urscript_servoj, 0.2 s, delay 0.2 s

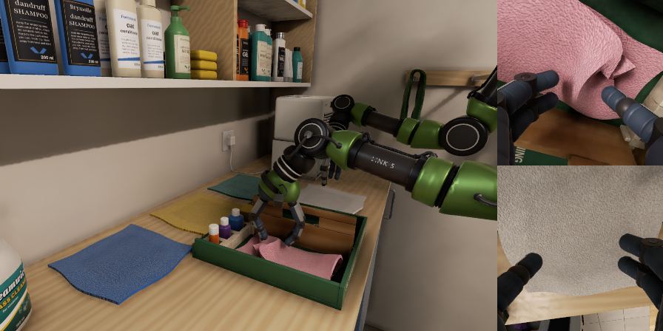R joints 15 14 89 42 -104 94, 549 -270 82, 0 1 -100, -14 -99 -1, 71, tips 0 -45 145, 12 44 147, -12 43 146. L joints -14 9 91 -20 -65 -148, 577 131 55, 0 0 -100, 97 26 0, 39, tips 0 29 145, 12 -28 146, -12 -28 146. Torso joints 757. Base. Camera 371 696 386, 43 -86 -27, -89 -45 2
servoj([0.2574, 0.2493, 1.5530, 0.7271, -1.8188, 1.6342]) # right
rq_move(111) # right
set_thumb([0.000, -0.045, 0.145]) # right
set_index([0.012, 0.044, 0.147]) # right
set_middle([-0.012, 0.043, 0.146]) # right
servoj([-0.2463, 0.1572, 1.5961, -0.3477, -1.1427, -2.5885]) # left
rq_move(175) # left
set_thumb([0.000, 0.029, 0.145]) # left
set_index([0.012, -0.028, 0.146]) # left
set_middle([-0.012, -0.028, 0.146]) # left
set_torso([0.757])
set_base([0.000, 0.000, 0.0000])

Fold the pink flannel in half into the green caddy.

rq_move(110) # right
set_middle([-0.012, 0.044, 0.147]) # right
servoj([-0.2474, 0.1563, 1.5855, -0.3500, -1.1322, -2.5830]) # left
